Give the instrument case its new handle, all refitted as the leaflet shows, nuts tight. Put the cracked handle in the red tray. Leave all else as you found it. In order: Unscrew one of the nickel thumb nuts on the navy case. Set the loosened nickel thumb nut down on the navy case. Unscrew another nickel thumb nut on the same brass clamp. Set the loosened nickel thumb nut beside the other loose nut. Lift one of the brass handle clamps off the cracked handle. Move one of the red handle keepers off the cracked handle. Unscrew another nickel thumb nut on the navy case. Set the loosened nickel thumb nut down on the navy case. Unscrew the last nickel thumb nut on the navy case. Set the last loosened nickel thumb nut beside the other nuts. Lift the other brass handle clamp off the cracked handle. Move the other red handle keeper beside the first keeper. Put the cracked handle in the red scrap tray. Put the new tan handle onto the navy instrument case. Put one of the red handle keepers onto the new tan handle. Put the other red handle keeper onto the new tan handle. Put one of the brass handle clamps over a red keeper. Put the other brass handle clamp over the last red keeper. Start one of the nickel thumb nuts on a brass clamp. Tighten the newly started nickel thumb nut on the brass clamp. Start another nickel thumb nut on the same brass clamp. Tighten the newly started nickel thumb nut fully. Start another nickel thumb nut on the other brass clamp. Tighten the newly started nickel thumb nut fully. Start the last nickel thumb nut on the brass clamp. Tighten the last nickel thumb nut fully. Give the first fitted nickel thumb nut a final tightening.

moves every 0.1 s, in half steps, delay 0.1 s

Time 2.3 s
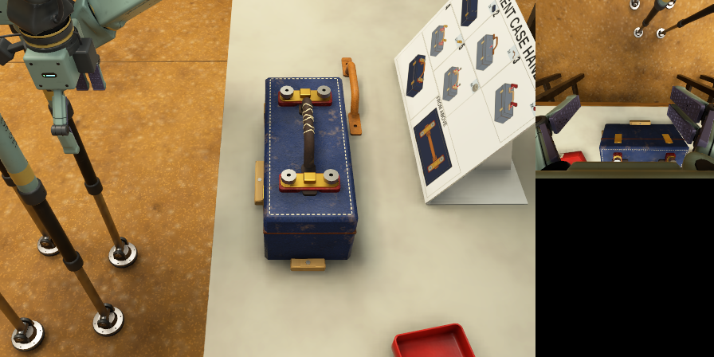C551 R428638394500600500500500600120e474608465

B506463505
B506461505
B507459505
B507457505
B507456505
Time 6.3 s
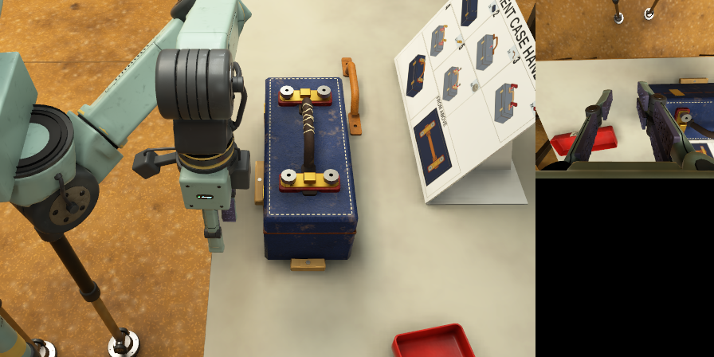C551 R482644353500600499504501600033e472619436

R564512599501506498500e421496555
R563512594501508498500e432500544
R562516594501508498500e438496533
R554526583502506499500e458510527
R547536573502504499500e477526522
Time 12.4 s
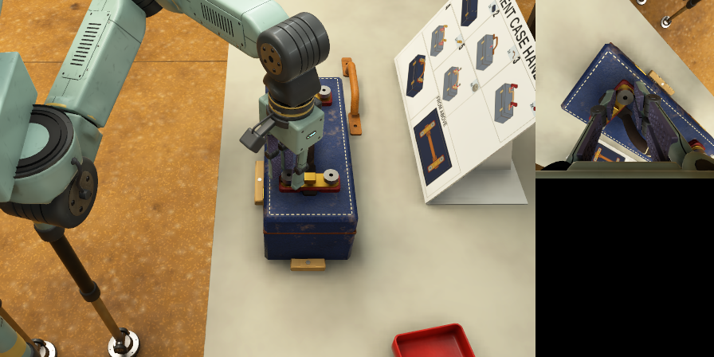C551 R505662388500600500439500579030e443616453

R500500500500598500500
R499500498500594500500e515526505
R500500500500572500488e498496499
R500500500500514500500
R500500500500456500500
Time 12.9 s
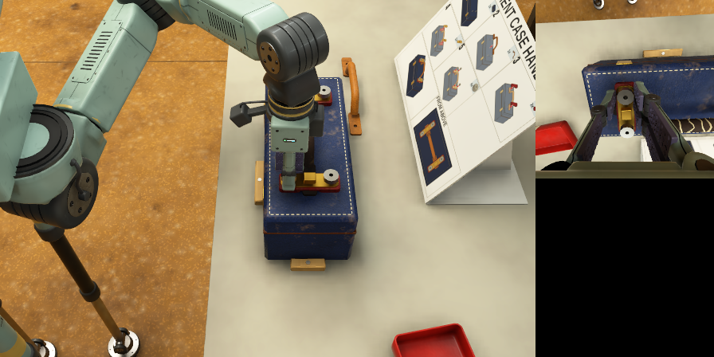C551 R505662388500600500507500600024e448624454

R500500500500416500500e476456491
R500500500500400500500e480462490
R500500500500406500494e491482495
R500500500500430500510
R500500500500486500507
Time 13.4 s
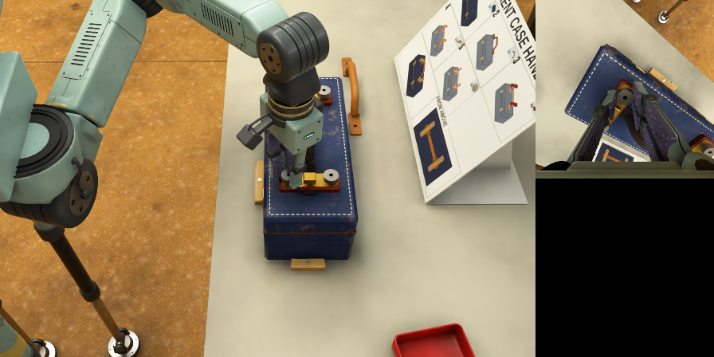C551 R505662388500600500438500578022e444617453

R500500500500542500500
R500502500500584500500
R500500500500600500500
R501500498500594500500e516524503
R500500500500568500488e499494498
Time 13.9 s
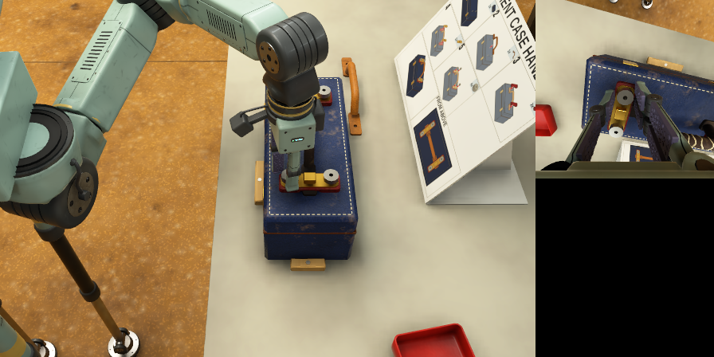C551 R505662388500600500487500599030e448624455

R500500500502514501500
R500500500500456500500
R500500500500416500500e474456490
R500500500500402500500e480464492
R500500500500408500494e491484495
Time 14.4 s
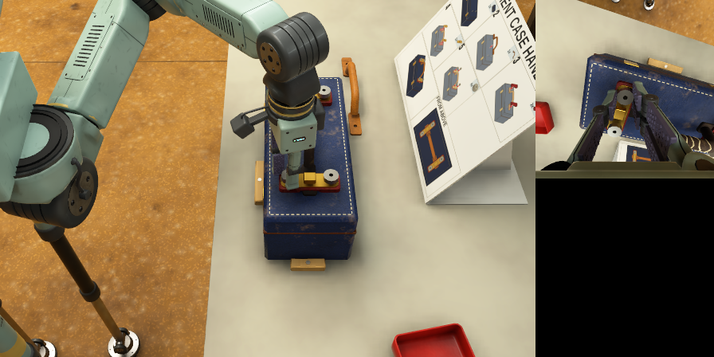C551 R505662388500600500466500594023e445619453

R500500500500428500510
R500500500500484500507
R500500500500544500500
R500500500500582500500
R500500500500598500500
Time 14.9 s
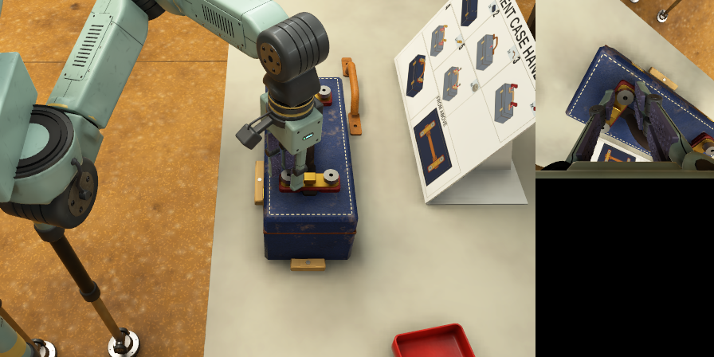C551 R505662388500600500452500588030e444618453

R501500498500592500500e523538507
R500502500500576500500e502502501
R498502499500544500500
R500500500
R500498500500502500500
